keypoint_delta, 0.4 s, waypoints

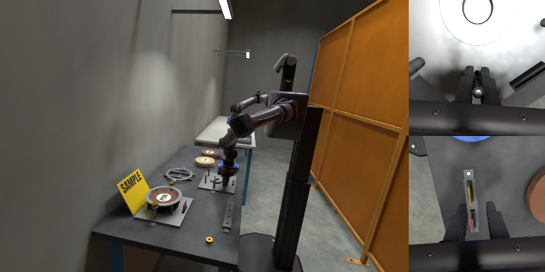R 269 468 1600, 0 100 0, -98 0 20, 25. L 170 597 1140, -4 100 6, 84 1 55, 9. Base. Camera 624, 2 25 97, 100 -7 0

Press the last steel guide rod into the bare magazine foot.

R500500501500500499500500499 L499480500494501494509501504 B500500500
